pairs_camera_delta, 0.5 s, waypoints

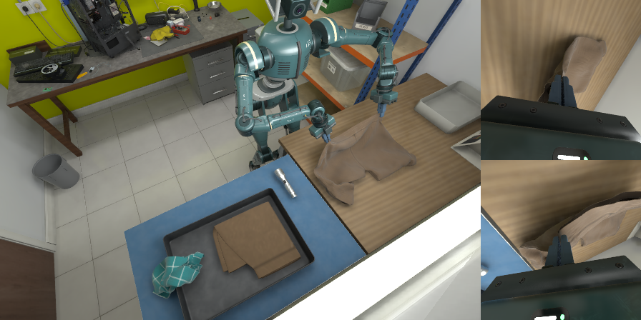R 418 -99 1082, 49 55 67, 77 -63 -4, 3. L 715 -233 1142, 22 80 56, 38 46 -81, 2. Base. Camera 1021, -4 -54 -84

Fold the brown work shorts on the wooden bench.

R: position x=-21 y=-13 z=+67 rotation rx=+4.4 ry=-2.6 rz=+1.7 grip=-3 | L: position x=-20 y=-11 z=+67 rotation rx=+5.8 ry=-2.7 rz=+1.2 grip=-2 | base forward=+0 left=+0 turn_left=+0.0
